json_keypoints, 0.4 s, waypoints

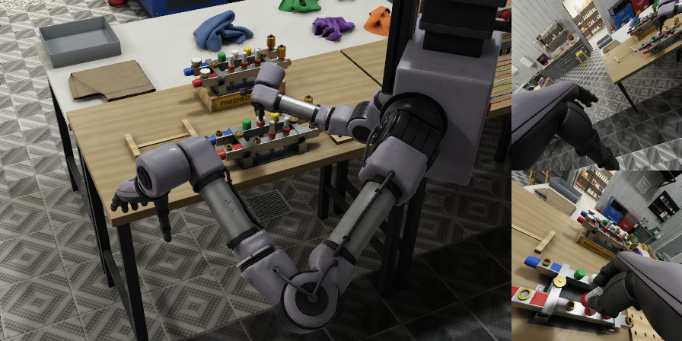R 565 -436 172, 0 -1 -100, 49 -87 1, 8, tips 15 35 124, 21 59 125, 5 58 125, -12 43 56, -28 40 51. L 480 400 458, 0 0 -100, -82 57 0, 96, tips 15 12 123, 26 -105 124, 5 -106 125, -16 -106 122, -40 -102 103. Base. Camera -57 1243 1335, 28 -74 -61, -94 -35 -1
{"right": {"points": [564.9, -434.3, 292.1, 558.0, -423.6, 171.9, 571.9, -448.3, 172.3], "thumb": [14.5, 34.9, 123.9], "index": [21.5, 58.6, 125.3], "middle": [5.0, 58.0, 124.9], "ring": [-11.8, 42.7, 56.2], "little": [-27.7, 40.0, 50.8]}, "left": {"points": [480.3, 400.1, 578.1, 432.6, 433.2, 458.1, 527.6, 366.7, 458.0], "thumb": [15.0, 12.0, 123.1], "index": [25.9, -105.4, 124.4], "middle": [5.0, -106.2, 125.3], "ring": [-16.1, -106.3, 121.7], "little": [-39.7, -102.0, 103.2]}, "base": [0.0, 0.0, 0.000]}

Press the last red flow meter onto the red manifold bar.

{"right": {"points": [571.7, -424.4, 257.8, 567.7, -417.8, 137.6, 577.7, -435.2, 138.0], "thumb": [16.8, 54.7, 116.9], "index": [20.5, 48.5, 121.4], "middle": [5.0, 49.0, 120.9], "ring": [-11.6, 42.8, 56.1], "little": [-27.3, 39.3, 51.6]}, "left": {"points": [480.3, 400.2, 578.1, 432.6, 433.1, 458.0, 527.6, 366.6, 458.1], "thumb": [15.0, 11.9, 123.1]}, "base": [-0.1, 0.0, 0.000]}
